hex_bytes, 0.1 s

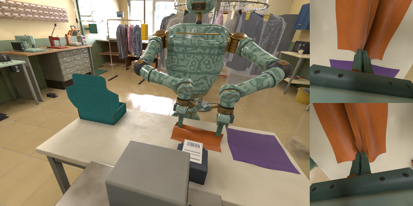R 149 460 655, -3 100 -6, -38 -7 -92, 2. L 329 460 581, -4 100 -7, 37 7 93, 2. Base. Camera 1328, 1 45 89, 100 -2 0

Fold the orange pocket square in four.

80885D72274B7F8805FF180179772B8A77EB804FFF800800800
